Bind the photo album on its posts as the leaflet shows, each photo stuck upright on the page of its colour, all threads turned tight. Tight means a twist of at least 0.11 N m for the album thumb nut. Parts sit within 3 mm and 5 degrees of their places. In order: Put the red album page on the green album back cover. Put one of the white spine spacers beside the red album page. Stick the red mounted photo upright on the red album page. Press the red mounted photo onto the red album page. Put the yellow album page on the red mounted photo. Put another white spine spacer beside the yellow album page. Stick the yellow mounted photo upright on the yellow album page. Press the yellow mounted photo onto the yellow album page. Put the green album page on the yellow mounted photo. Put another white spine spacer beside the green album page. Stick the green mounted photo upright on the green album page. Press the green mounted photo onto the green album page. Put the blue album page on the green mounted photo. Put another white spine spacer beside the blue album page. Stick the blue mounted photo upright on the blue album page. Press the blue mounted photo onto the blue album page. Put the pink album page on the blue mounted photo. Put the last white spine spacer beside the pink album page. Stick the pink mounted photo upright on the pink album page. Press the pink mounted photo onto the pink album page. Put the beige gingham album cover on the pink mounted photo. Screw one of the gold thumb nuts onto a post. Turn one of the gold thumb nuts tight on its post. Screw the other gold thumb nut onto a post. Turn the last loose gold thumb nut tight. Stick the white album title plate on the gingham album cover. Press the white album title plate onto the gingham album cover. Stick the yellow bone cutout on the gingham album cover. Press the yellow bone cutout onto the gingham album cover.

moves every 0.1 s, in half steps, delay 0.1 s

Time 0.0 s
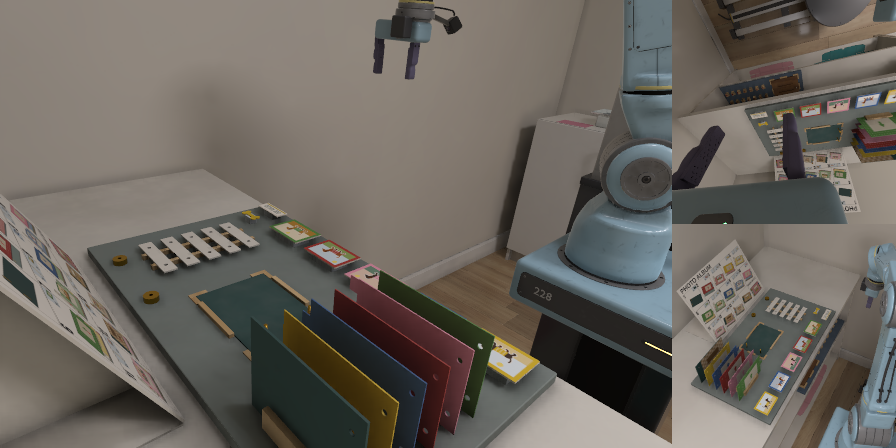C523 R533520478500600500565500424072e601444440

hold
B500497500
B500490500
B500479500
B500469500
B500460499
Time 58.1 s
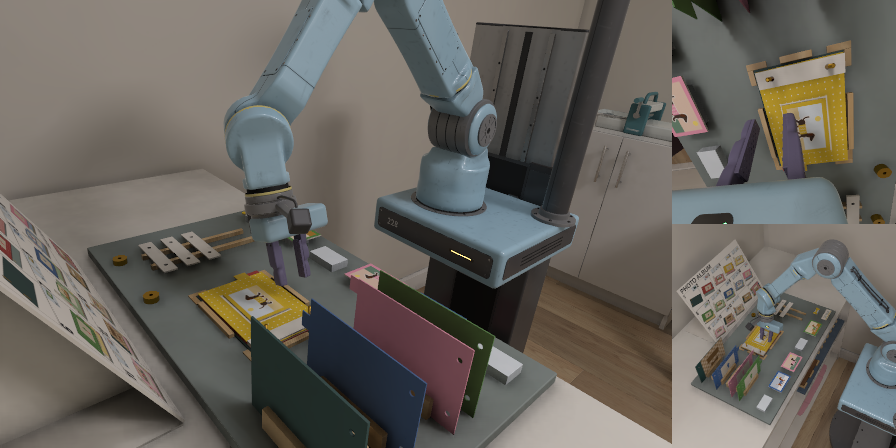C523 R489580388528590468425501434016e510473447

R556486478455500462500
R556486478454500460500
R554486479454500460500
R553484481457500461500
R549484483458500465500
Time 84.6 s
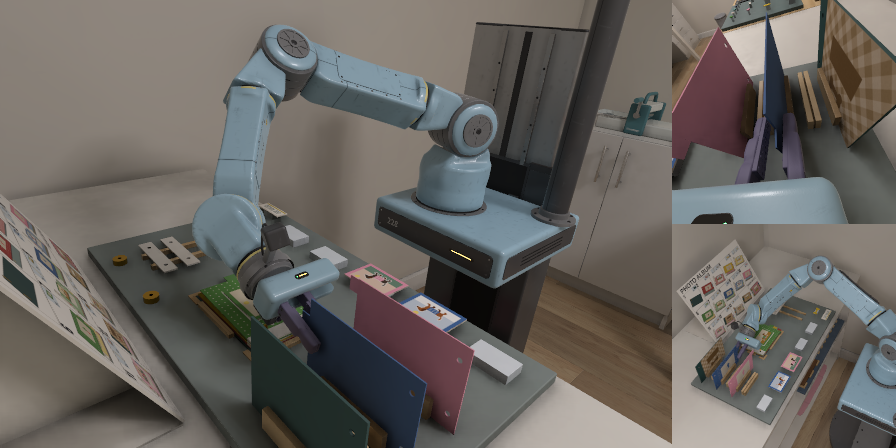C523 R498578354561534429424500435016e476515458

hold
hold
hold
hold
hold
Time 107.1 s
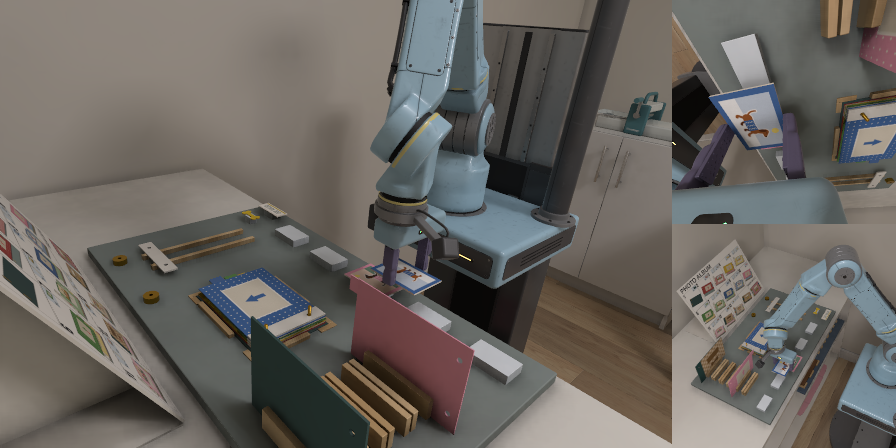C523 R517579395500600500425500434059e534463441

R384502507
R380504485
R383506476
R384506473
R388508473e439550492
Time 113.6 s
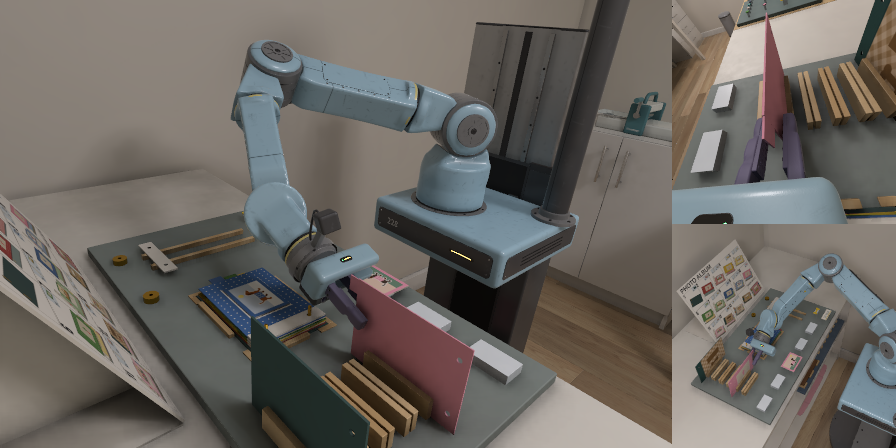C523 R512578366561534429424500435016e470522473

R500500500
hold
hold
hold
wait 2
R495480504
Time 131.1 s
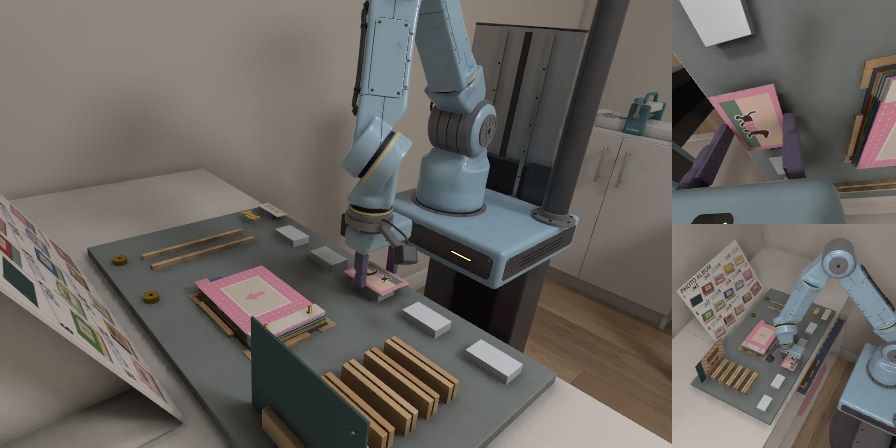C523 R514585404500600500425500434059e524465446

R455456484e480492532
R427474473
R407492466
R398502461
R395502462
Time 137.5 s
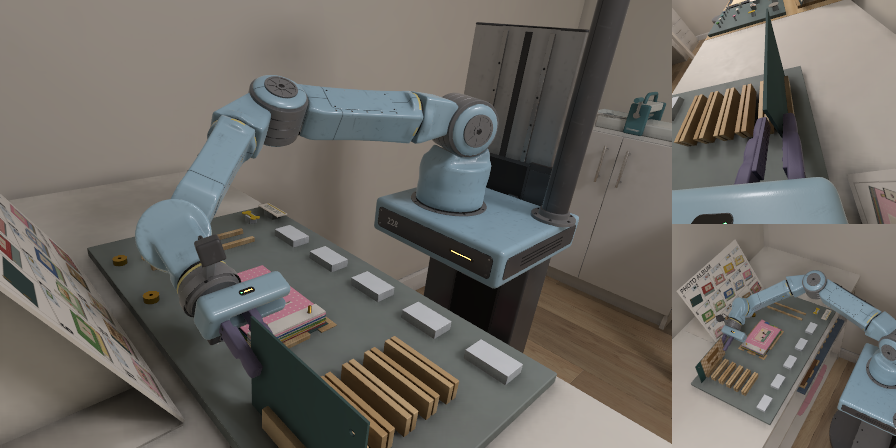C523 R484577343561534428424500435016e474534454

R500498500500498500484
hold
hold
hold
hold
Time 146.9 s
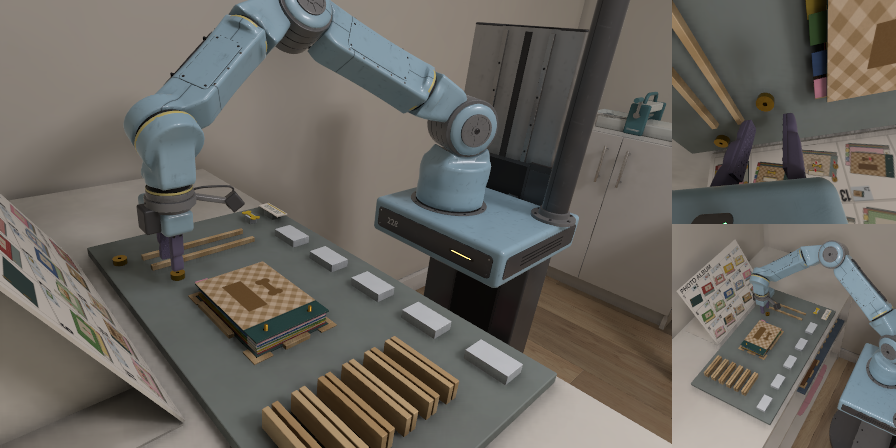C523 R444586406500600500565500424033e481495468

hold
hold
hold
R500518500
R498534501
R497532503
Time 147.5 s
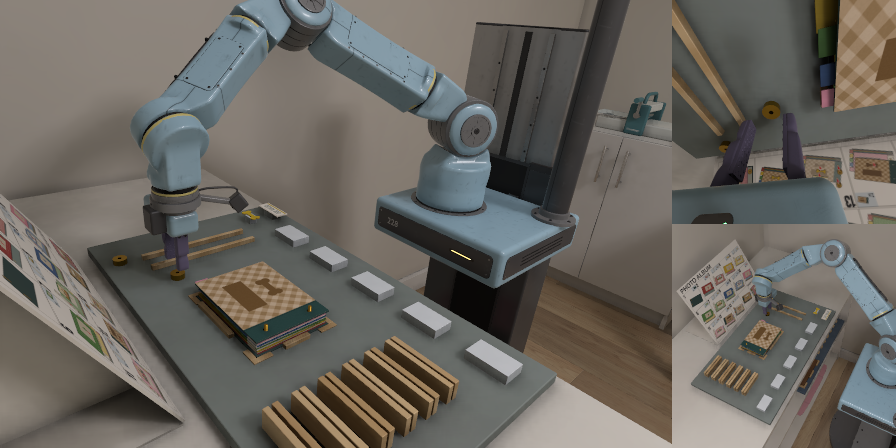C523 R444589407500600500565500424033e480497468

R495520504
R497508503
hold
R501500502500500500484
hold
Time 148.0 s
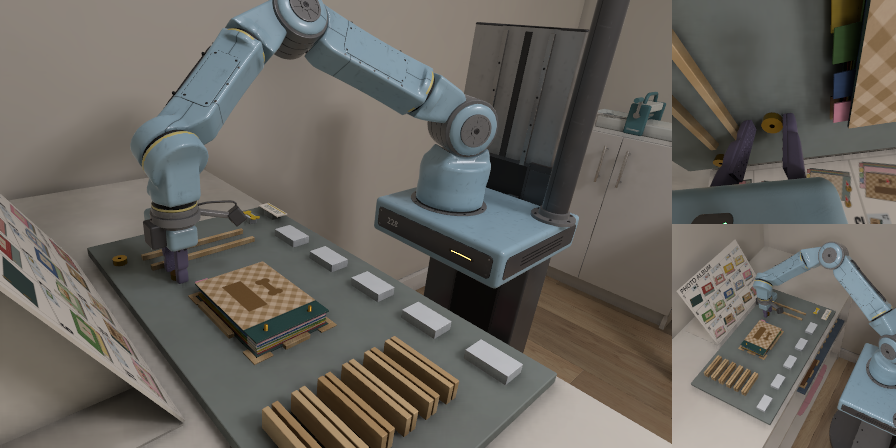C523 R443593408500600500564500424033e479498468

hold
hold
R499500498500500500493
hold
R500500500
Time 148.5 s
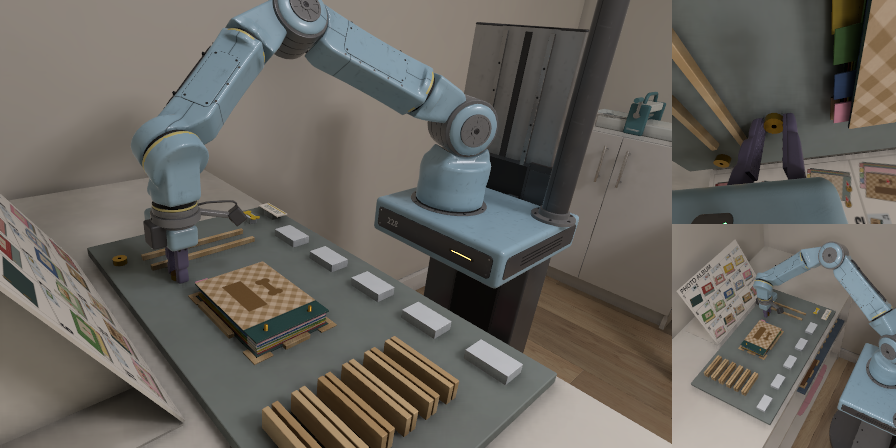C523 R443593407500600500564500424021e479499467

hold
hold
R500480500
R502460499500494500500
R510452492500474500500
R520456481500450500500e509484505
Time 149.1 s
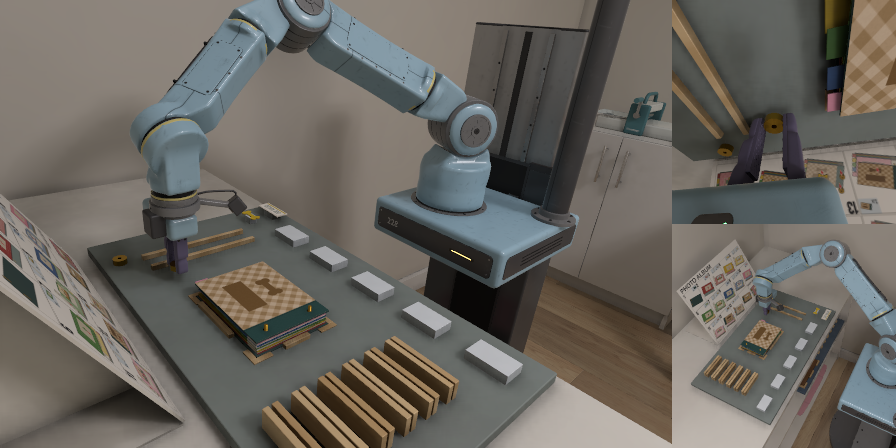C523 R444586407500600500571500429021e481495468

R529472471500424500500
R534488467500406500500
R538496461500400500500
R540496460500396500500e499508487
R541496462500394500500e497510488
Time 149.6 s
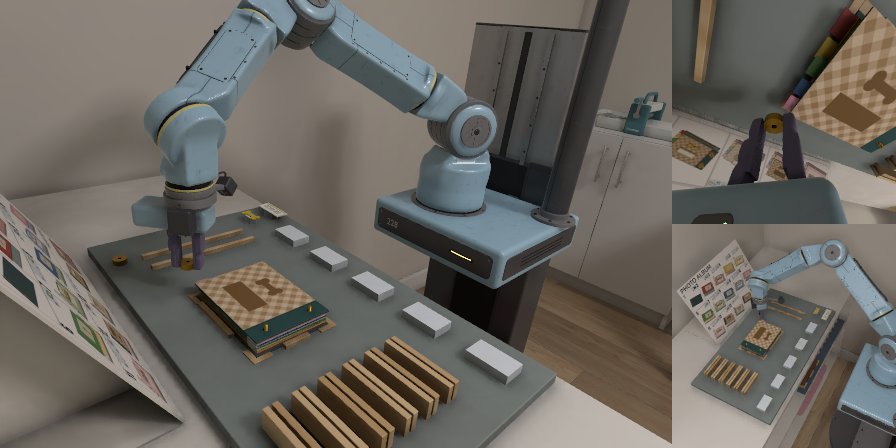C523 R454581397500600500600500508021e482495466

R539496463499394498500e499510486
R540496460499394498500e502510482
R540496460498394501500e503508480
R541496462498394501500e504508479
R541496462500394500500e504510477
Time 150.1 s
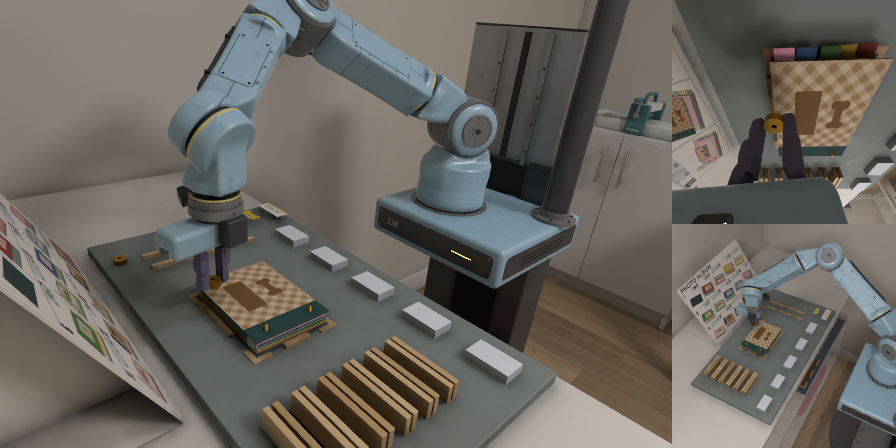C523 R465580387500600499545501589021e483497461

R540496460500394500500e505512474
R538496461500396500500e507510474
R537496464500400500500e507510474
R535496464500404500500e507508476
R529498471500422500500e506508478
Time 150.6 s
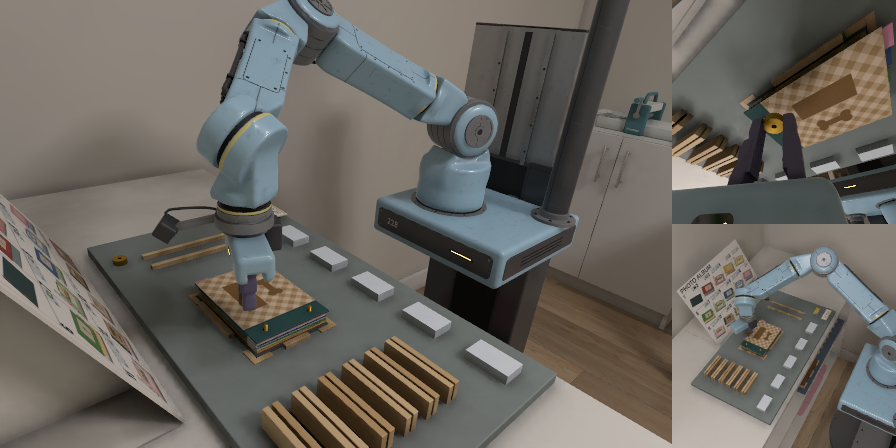C523 R476579377500600499452501588021e484500453

R523504478500440500500
R515516488500460500500
R506524493500480500500
R501516497
hold
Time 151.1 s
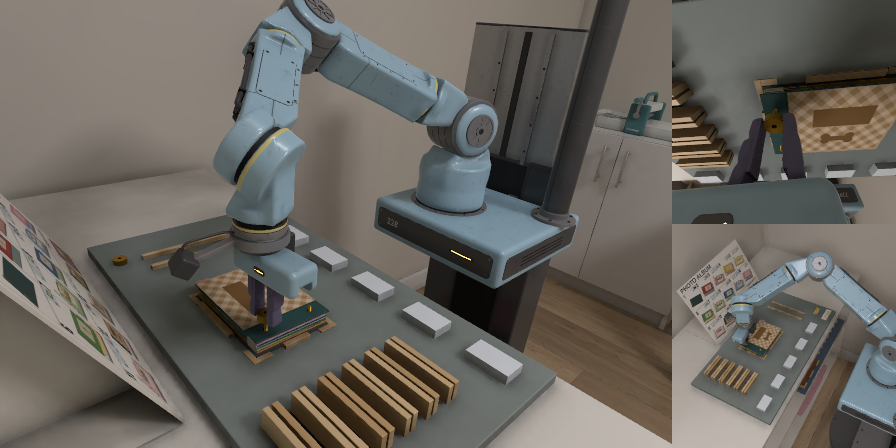C523 R479583373500600499426501567021e485503450

hold
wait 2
R500504500
R500508500
R500510500
R500510500499498498500
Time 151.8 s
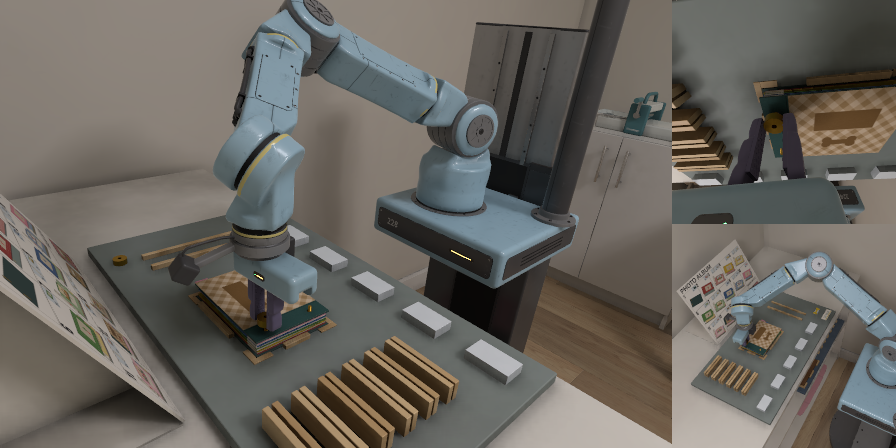C523 R479584373500600499426501567021e485503450

R500508500
R498508501500500500500
hold
R500502500
R500500500
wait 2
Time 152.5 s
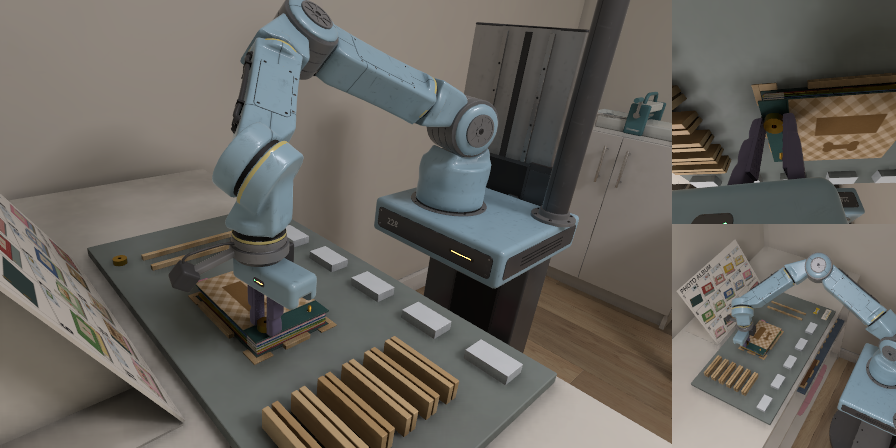C523 R479586373501600499426501567021e484504450

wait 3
R503500501500534500500
R506500504500570500500
R508502503500590500500e526464485
R510502503502600499500e552440469
R509502501502606499500e568434456
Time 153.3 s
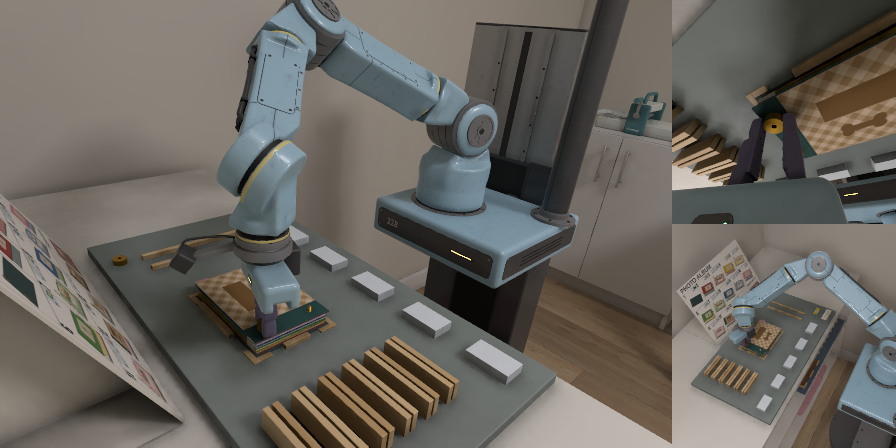C523 R481586374501600499480501598021e490497446

R509500501500606500500e570444453
R507500497501604502500e553464466
R507500495501604502500e537480474
R506500493500606500500
R506500493502608499500
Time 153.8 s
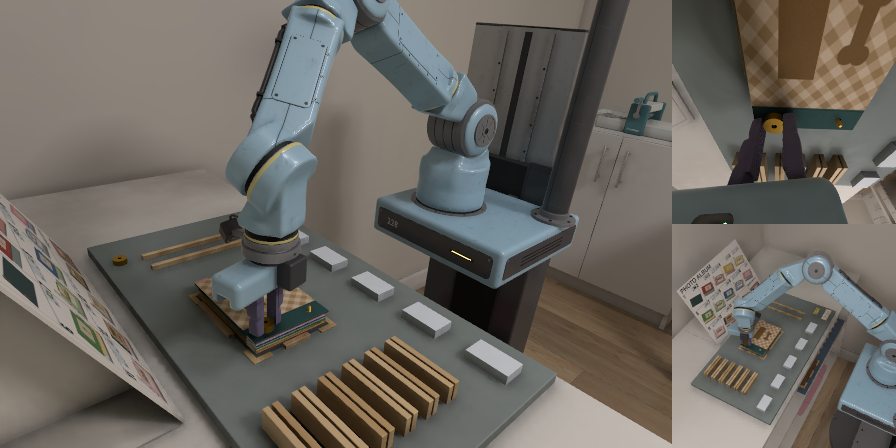C523 R483586373500600499572501569021e503487438

R505500491502610499500
R503500490500614500500
R500500489500614500500
R498500490502614499500
R496500491500614500500
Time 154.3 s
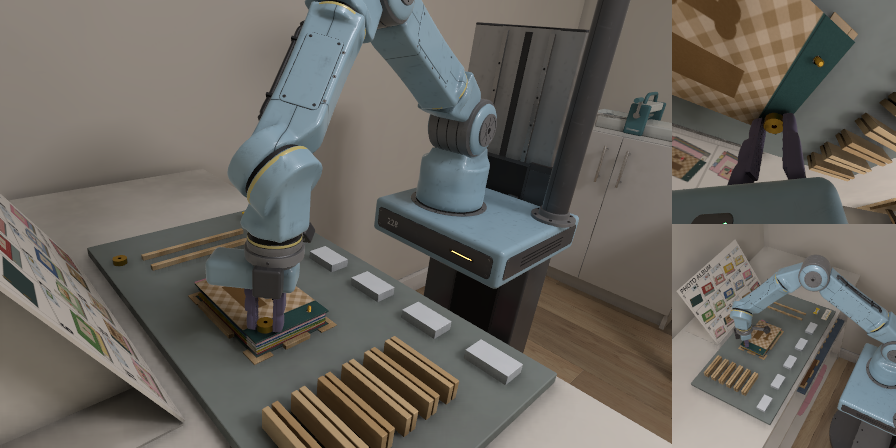C523 R484586371500600499595500469021e512486430

R494500491500616500500
R491500493500614500500
R490500496500614500500
R490500496499616498500
R488500498499616498500
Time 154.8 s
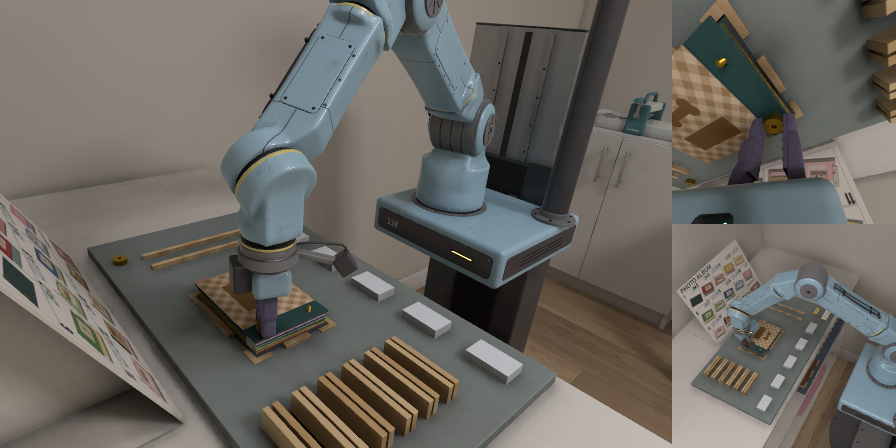C523 R482586369500600500514500401021e520487423

R489500500500612500500
R490500502502614499500
R491500506500616500500
R492500507500616500500
R495500509500614500500
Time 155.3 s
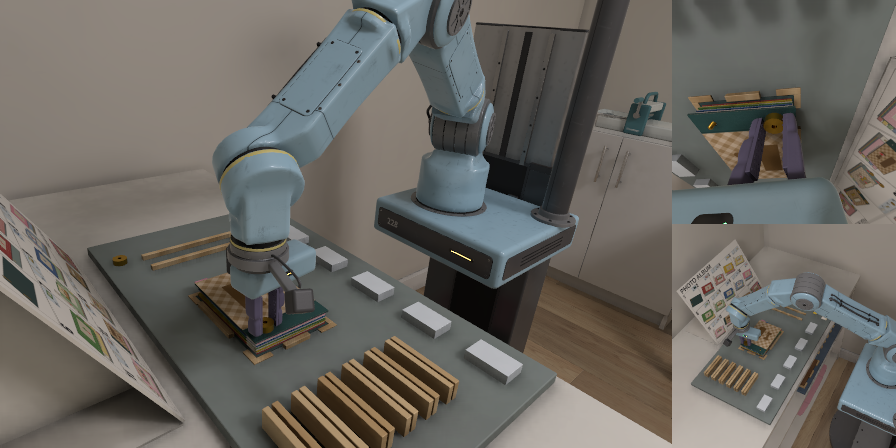C523 R479586370500600500418500442021e528489417

R496500510499614498500e524506484
R497500510499608498500e522508485
R499500509499596498500e526510483
R500500506500574500510e522508485
R501500504502538499507
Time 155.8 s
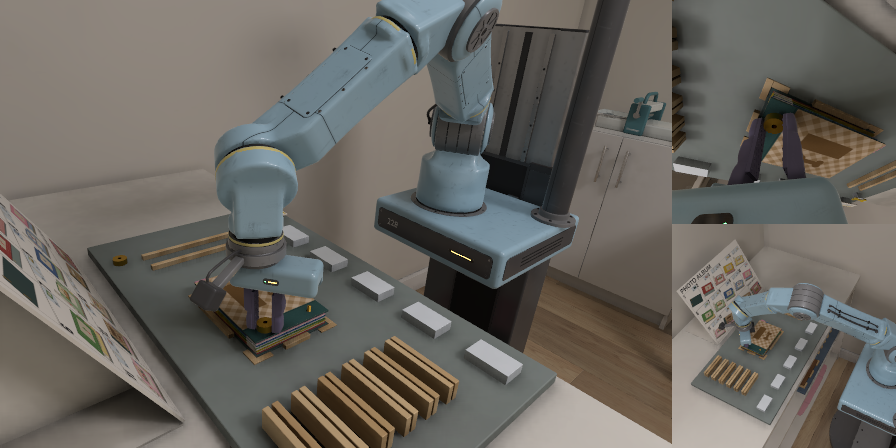C523 R479586372500600499405501531022e535491413

hold
hold
R499500498498486501500
R496500495498454501500
R495500493500424500500
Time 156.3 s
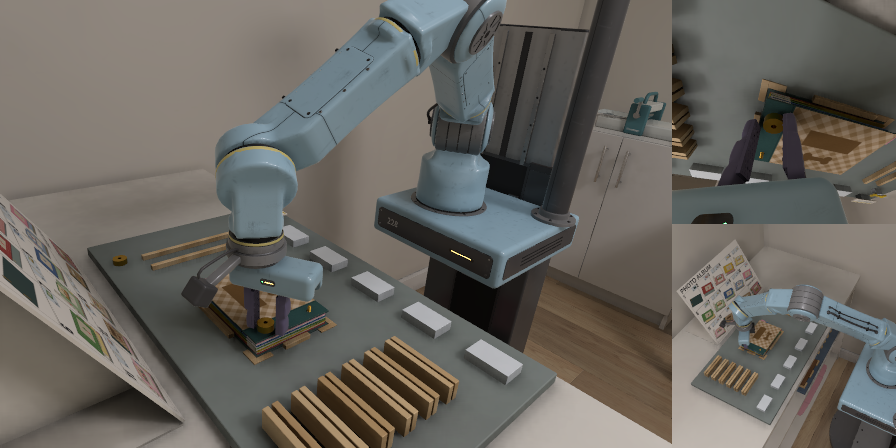C523 R478586372501600499402501520028e534491413

R496500491500402500500
R502500488500388500500
R504500488501384502500
R506500489501384502500
R510500492500386500500
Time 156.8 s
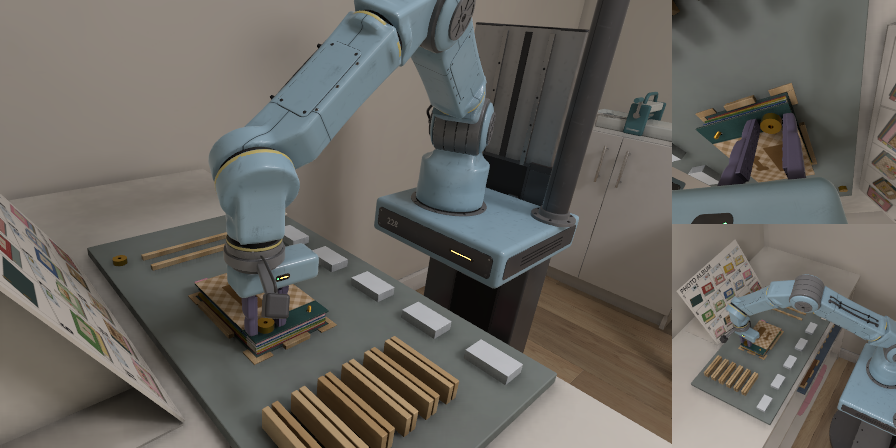C523 R479586369500600500432500427028e526489418

R511500496500386500500
R514500497500384500500
R514500499500386500500
R512500502500386500500
R510500504500384500500
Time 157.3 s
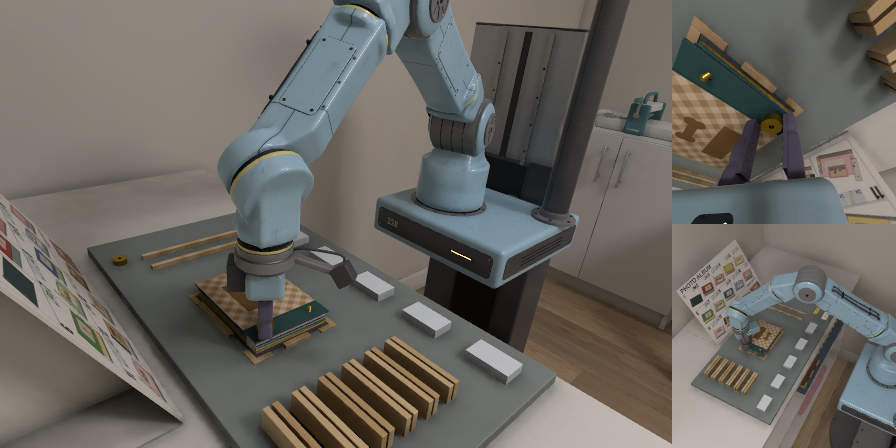C523 R482586369500600500535500406028e519487424

R511500506500386500500
R511500511500386500500
R507500512498386501500
R503500512498386501500
R501500513500384500500
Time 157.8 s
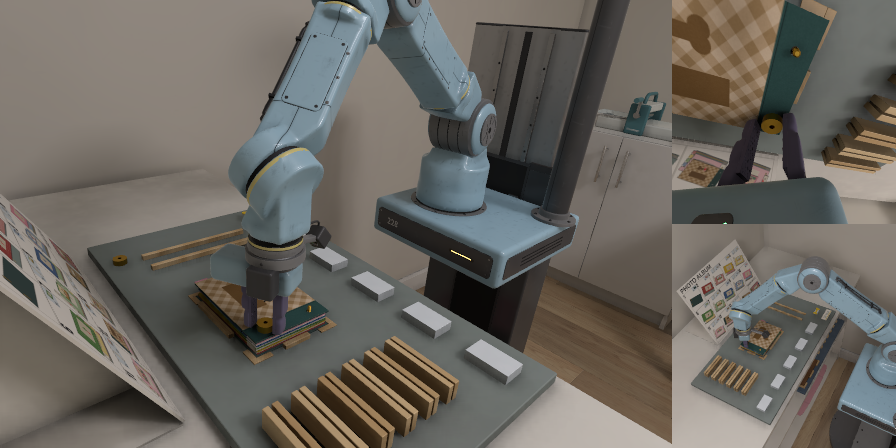C523 R484586371500600499599500488028e511486432

R499500513500386500500
R496500512500388500500
R494500511500392500500
R493502509500394500500
R490500506498396501500e465514527
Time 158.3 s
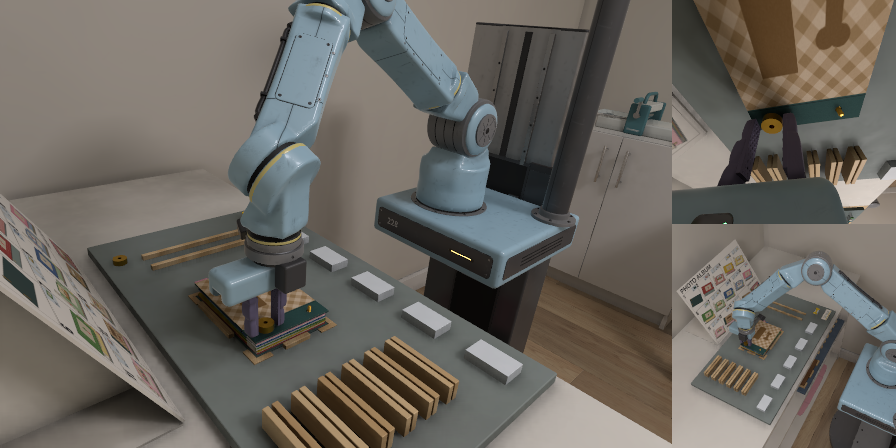C523 R483586374501600500558500581028e502487438

R489500504498398501500e467518524
R489502504500398500500e455530529
R491502499500398500500e439548537
R488502496500396500500e433564542
R487500494500402500500e449558529
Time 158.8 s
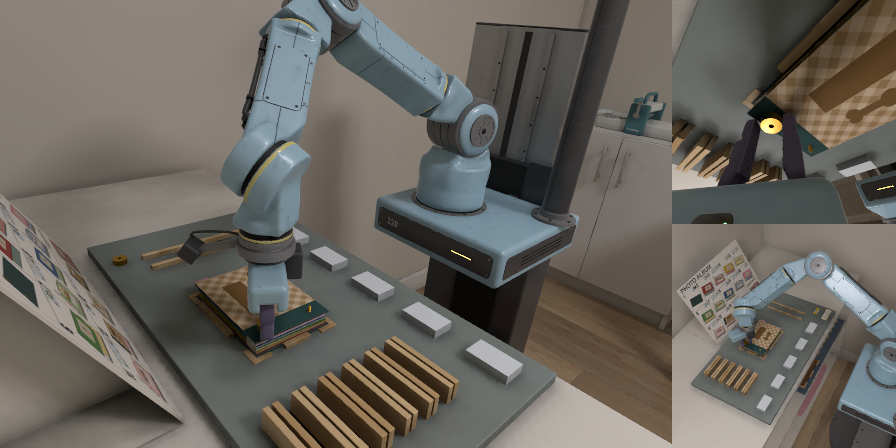C523 R480586375500600499465501594028e489498447

R491500493500410500500e474536515
R498500494500436500500e492516501
R499500498500472500500
R500500500500494500500
R500500500
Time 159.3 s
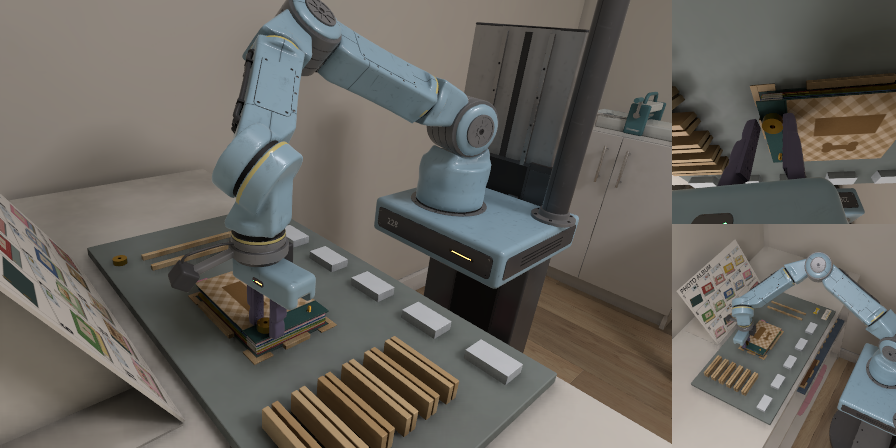C523 R479586374501600499426501567028e485503449

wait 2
R501498497
R501496497500500500489
R501498497
hold
R500500500500500500492
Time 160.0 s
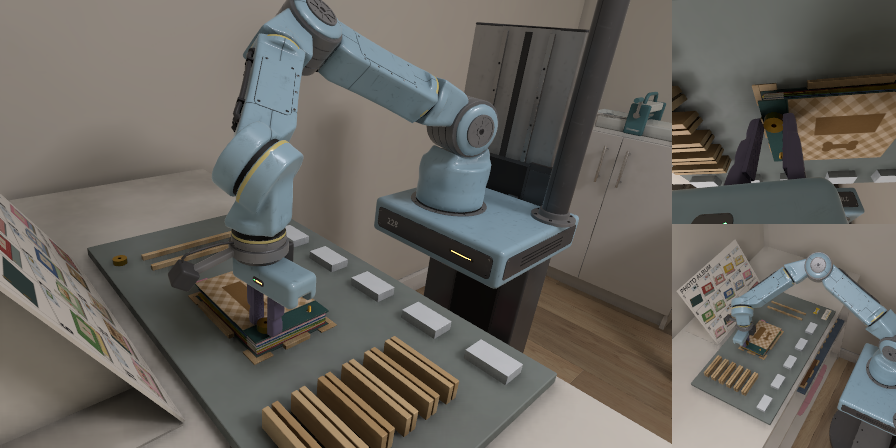C523 R479585373501600499426501567021e485503449

hold
hold
R501500502500518500504
R503500503500548500500
R506500504502576499500e518476491
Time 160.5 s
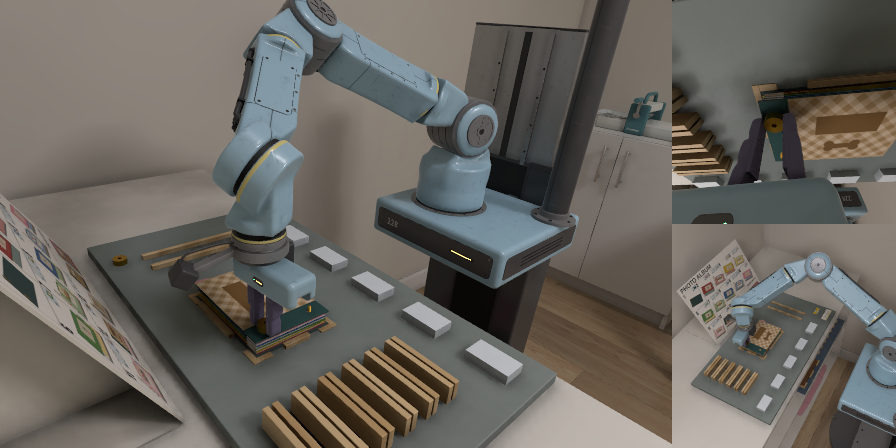C523 R479585373501600499433501574021e486502449

R509502505502594499500e544450474
R510502503500602500500e565436459
R509500501501604502500e565446459
R510500498501604502500e546468471
R509500496500606500500e534480478
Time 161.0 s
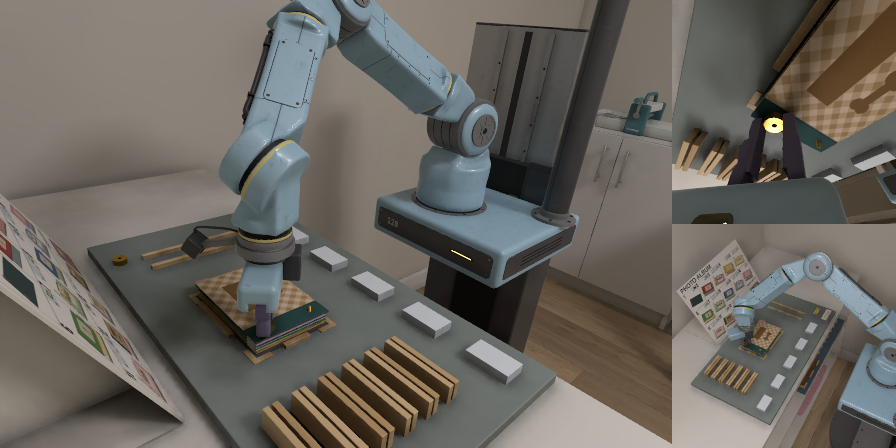C523 R481586374501600499519501598021e499489441

R509500494500604500500e530486477
R508500493500606500500
R505500491500608500500
R504500490502608499500
R502500488502610499500
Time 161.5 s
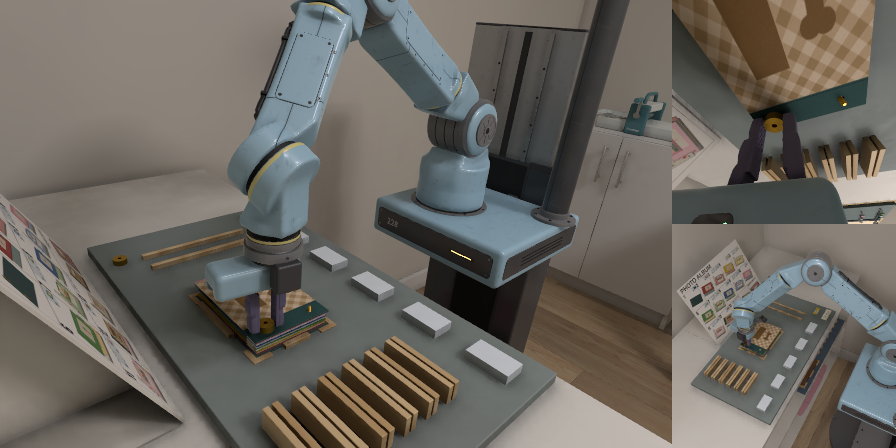C523 R484586373500600499594500535021e508486434

R500500489500610500500
R497500488500612500500
R496500489500610500500
R494500490500610500500
R491500493500608500500
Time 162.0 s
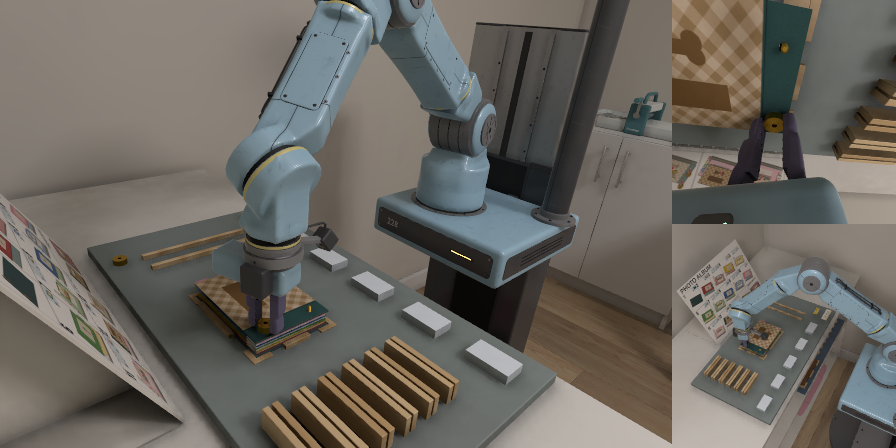C523 R483586370500600499576499435021e516486427

R489500494502608499500
R490500496502608499500
R488500498501610502500
R489500500501610502500
R488500503500610500500
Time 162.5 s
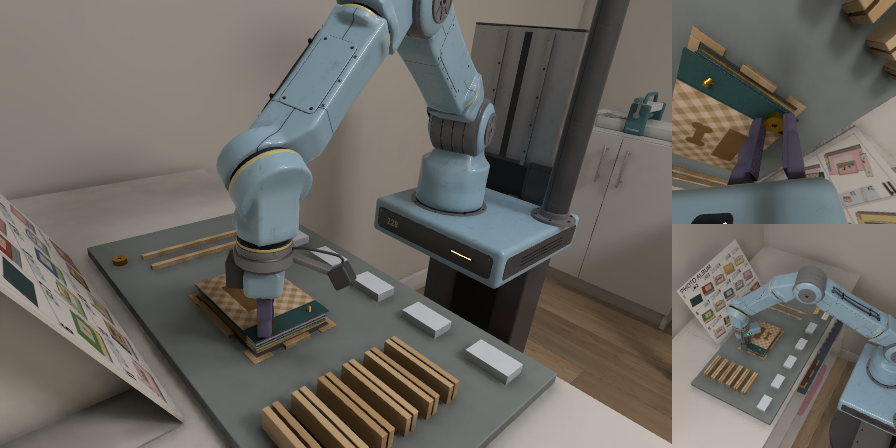C523 R481586369500600500483500402021e524488421

R489500504500610500500
R491500506500608500500
R492500507500610500500e522506485
R495500509500612500500
R497500510500608500500
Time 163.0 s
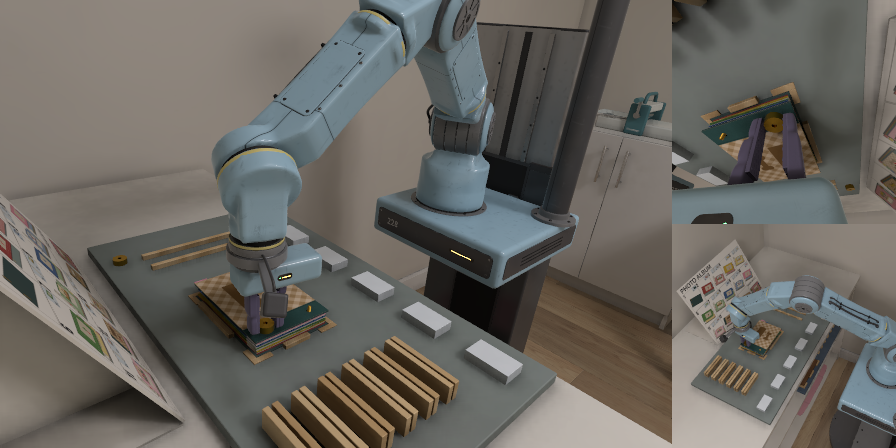C523 R479586371501600500406501466021e530490415

R499500509500606500500
R501500508500594500500
R500500506500572500510
R500500504500538500507
R501500502
